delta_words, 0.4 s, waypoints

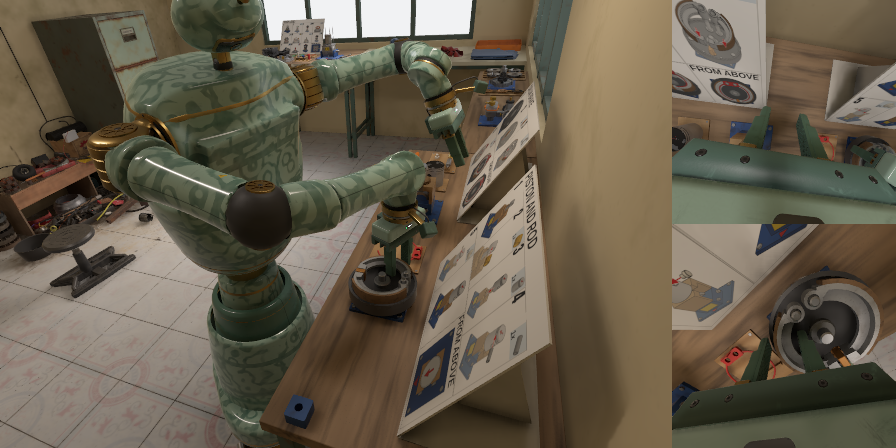R 90 522 634, 0 100 -1, -74 -1 -68, 38. L 260 377 832, 36 92 -17, -44 1 -90, 37. Base. Camera 582, -4 54 84, 100 8 0

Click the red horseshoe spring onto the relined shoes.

R right 2 up 22 away 3 ccw 1 tipright 1 B500500500
